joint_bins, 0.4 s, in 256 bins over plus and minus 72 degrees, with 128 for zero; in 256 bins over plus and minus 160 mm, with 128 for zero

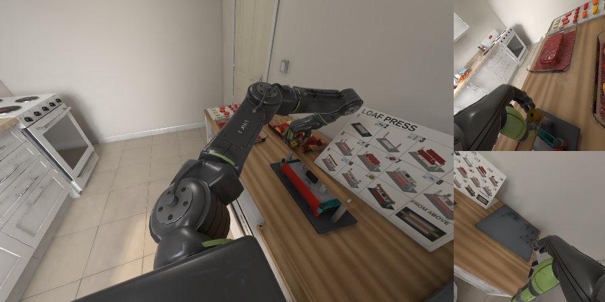R joints 155 72 -91 123 -68 107 -126, 281 -286 365, 0 0 -100, 100 0 0, 96, tips 15 -12 123, 21 106 124, 4 106 125, -12 107 122, -28 104 102. L joints 112 44 -123 59 89 -115 142, 493 490 139, 0 2 -100, 73 -68 -1, 25, tips 15 -26 124, 24 -67 126, 7 -65 126, -10 -40 66, -22 -39 60. Torso joints 396. Base. Head 71 37. Camera 51 82 499, 26 75 -61, 94 -33 0

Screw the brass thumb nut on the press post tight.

128 128 128 128 128 128 128 255 128 128 128 128 128 128 128 128 128 128 128 128 128 128 128 140 144 124 164 107 147 94 20 129 120 126 128 133 126 127 132 126 128 128 126 129 128 126 128 128 128 128 128 128
